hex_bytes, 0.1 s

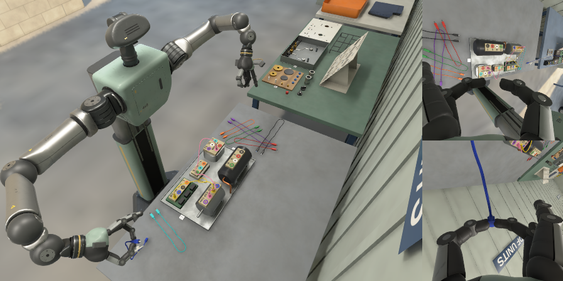R -260 816 313, 82 51 28, -7 -40 91, 6, tips 0 -14 128, 23 79 145, 0 10 130, -23 78 145. L 129 833 1073, -9 83 -56, -53 -51 -68, 22, tips 0 21 129, 23 -103 129, 0 -19 130, -23 -100 132. Base. Camera 1247, -3 75 66, 100 4 0

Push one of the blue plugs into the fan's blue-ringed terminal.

72387477880E78386CFFF800800800800800800800800800800800800800800800800800800D26800800800800800800800800800800800800800800800
